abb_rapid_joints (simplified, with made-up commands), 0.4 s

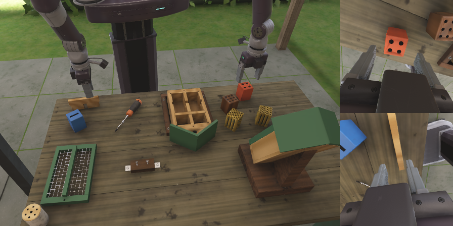R joints 25 61 14 130 -2 -26 73, 261 -280 96, 1 1 -100, -99 11 -1, 39. L joints 28 51 28 83 0 17 -32, 412 378 114, -1 0 -100, -5 -100 0, 78. Torso joints 871. Base. Camera 1106 -220 763, -66 23 -71, 33 95 0
T_ROB_R: MoveAbsJ [25.1,60.8,14.0,130.5,-1.6,-25.7,72.8], v10, fine, tool0;
T_ROB_R: g_MoveTo 38.9;
T_ROB_L: MoveAbsJ [28.4,51.5,28.4,83.0,0.1,17.3,-31.6], v10, fine, tool0;
T_ROB_L: g_MoveTo 78.1;
Set_torso [870.7];
Set_base [0.0,0.0,0.0];

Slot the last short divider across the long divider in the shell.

T_ROB_R: MoveAbsJ [28.7,61.0,14.3,130.2,-0.3,-26.0,67.8], v40, fine, tool0;
T_ROB_L: MoveAbsJ [28.3,51.5,28.4,83.0,-0.1,17.3,-31.3], v10, fine, tool0;
